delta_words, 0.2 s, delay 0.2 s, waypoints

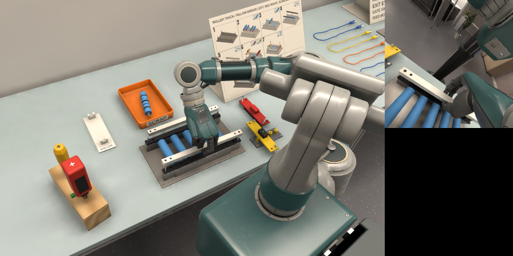R 78 773 610, -2 100 -2, 49 0 -87, 11, tips 15 33 124, 23 58 126, 7 59 125, -10 43 56, -22 42 51. Base. Camera 865, 4 75 66, 100 -6 0

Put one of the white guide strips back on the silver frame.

R right 1 down 7 tipleft 1 close 11t502517494i498490497m499493496r500500500l500500500 B500500500
